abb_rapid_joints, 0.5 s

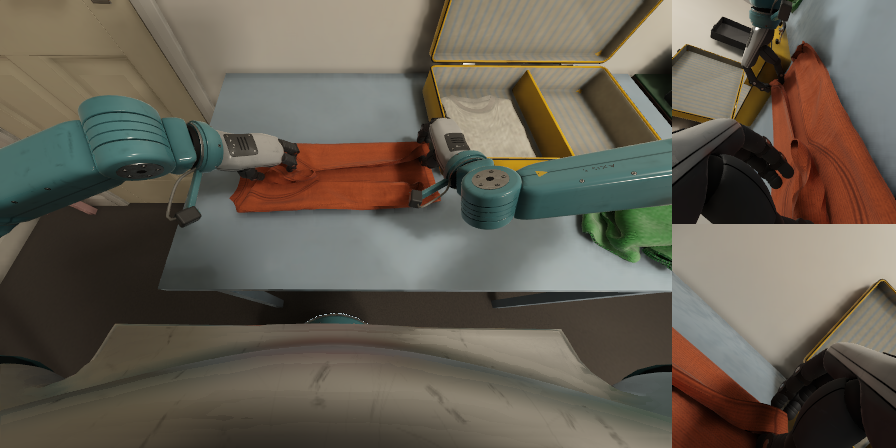R joints 105 51 -123 134 -7 -78 111, 548 -188 27, 53 2 -85, 85 3 53, 26, tips 15 26 125, 21 67 125, 4 68 126. L joints 67 57 -60 138 51 -59 3, 468 125 51, 37 2 -93, -35 93 -12, 44, tips 15 -17 125, 21 -76 125, 4 -77 125. Torso joints 162. Base. Head 1 66. Camera 194 1 409, 41 0 -91, 1 -100 0
T_ROB_R: MoveAbsJ [104.8,51.1,-123.3,133.8,-7.0,-78.3,110.6], vmax, fine, tool0;
T_ROB_R: g_MoveTo 25.9;
T_ROB_R: Set_thumb [15.4,26.4,124.6];
T_ROB_R: Set_index [21.2,67.1,125.3];
T_ROB_R: Set_middle [3.9,67.5,125.6];
T_ROB_L: MoveAbsJ [67.3,57.1,-60.4,138.1,50.5,-59.2,3.2], vmax, fine, tool0;
T_ROB_L: g_MoveTo 44.0;
T_ROB_L: Set_thumb [15.1,-17.4,124.8];
T_ROB_L: Set_index [21.3,-76.3,125.5];
T_ROB_L: Set_middle [3.8,-76.6,125.2];
Set_torso [162.0];
Set_base [0.0,0.0,0.0];
Set_head [0.6,66.0];

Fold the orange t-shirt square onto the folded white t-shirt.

T_ROB_R: MoveAbsJ [111.0,51.7,-122.2,136.4,10.0,-75.1,105.9], vmax, fine, tool0;
T_ROB_R: g_MoveTo 26.5;
T_ROB_R: Set_thumb [15.3,25.3,124.3];
T_ROB_R: Set_index [21.2,66.9,125.6];
T_ROB_R: Set_middle [4.0,67.6,125.6];
T_ROB_L: MoveAbsJ [74.7,53.9,-59.9,130.9,67.5,-62.5,-7.2], vmax, fine, tool0;
T_ROB_L: g_MoveTo 43.7;
T_ROB_L: Set_thumb [14.5,-17.2,125.0];
T_ROB_L: Set_index [21.2,-75.8,125.9];
T_ROB_L: Set_middle [3.8,-76.7,125.2];
Set_base [0.0,-0.2,0.0];
